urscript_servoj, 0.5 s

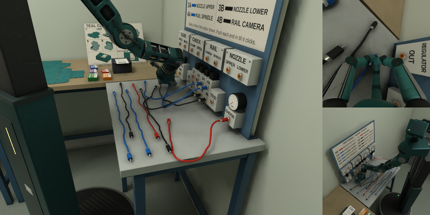R joints 28 29 45 41 -87 -11, 588 -96 31, 72 26 -64, 60 -71 38, 0, tips 0 -11 151, 0 0 145, -10 6 151. Torso joints 812. Base. Camera -360 -697 444, 73 50 -46, 57 -82 2
servoj([0.4944, 0.5005, 0.7843, 0.7159, -1.5200, -0.1897])
rq_move(255)
set_thumb([0.000, -0.011, 0.151])
set_index([0.000, 0.000, 0.145])
set_middle([-0.010, 0.006, 0.151])
set_torso([0.812])
set_base([0.000, 0.000, 0.0000])

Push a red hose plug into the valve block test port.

servoj([0.4875, 0.5536, 0.6407, 0.7166, -1.4620, -0.2596])
rq_move(248)
set_thumb([0.000, -0.014, 0.151])
set_index([0.002, 0.001, 0.145])
set_middle([-0.013, 0.007, 0.152])
set_base([0.000, 0.000, 0.0002])
